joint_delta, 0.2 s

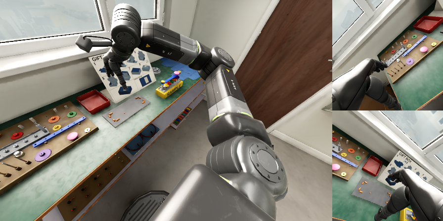R joints 110 53 -79 109 -107 86 -125, 530 -222 293, 0 0 -100, 100 0 0, 96, tips 15 -12 123, 21 106 124, 4 106 125, -13 107 122, -28 104 102. L joints 110 66 -84 128 72 -83 63, 452 242 247, 0 0 -100, -100 0 0, 96, tips 15 12 123, 21 -106 124, 4 -106 125, -13 -107 122, -28 -104 102. Torso joints 197. Base. Head -46 41. Camera 122 -60 560, 42 -54 -73, -71 -70 10

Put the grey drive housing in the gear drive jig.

R500498499498500500500500 L499500500498500502498500 B502502511
